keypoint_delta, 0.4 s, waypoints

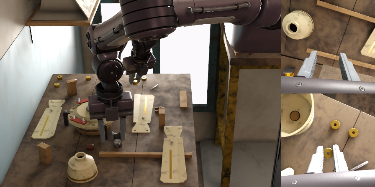R -48 825 1517, -19 91 38, 89 0 45, 18. L -96 719 1010, 0 100 0, 99 0 14, 42. Base. Camera 861, -2 50 86, 100 3 0

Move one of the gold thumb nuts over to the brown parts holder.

R500509500506500504493500497 L500500500 B500500500
